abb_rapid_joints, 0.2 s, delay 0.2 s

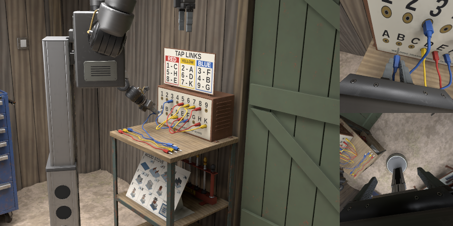R joints 161 9 -124 113 -40 57 -161, 379 -77 1444, 0 0 -100, 0 -100 0, 110. L joints 44 76 -120 90 34 -36 -72, 392 662 912, 68 37 -63, 48 -88 0, 17. Torso joints 930. Base. Camera 0 -1576 1510, 20 94 -26, 98 -21 2
T_ROB_R: MoveAbsJ [160.9,9.1,-123.6,113.3,-40.1,56.5,-160.9], vmax, fine, tool0;
T_ROB_R: g_MoveTo 110.0;
T_ROB_L: MoveAbsJ [43.7,76.3,-119.9,90.4,33.7,-35.8,-71.9], vmax, fine, tool0;
T_ROB_L: g_MoveTo 17.3;
Set_torso [930.4];
Set_base [0.0,0.0,0.0];

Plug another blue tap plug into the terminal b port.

T_ROB_R: MoveAbsJ [160.9,9.1,-123.6,113.4,-40.1,56.5,-160.9], vmax, fine, tool0;
T_ROB_L: MoveAbsJ [43.3,72.8,-118.7,83.5,30.3,-33.6,-67.7], vmax, fine, tool0;
T_ROB_L: g_MoveTo 0.1;
Set_base [0.1,0.0,0.0];
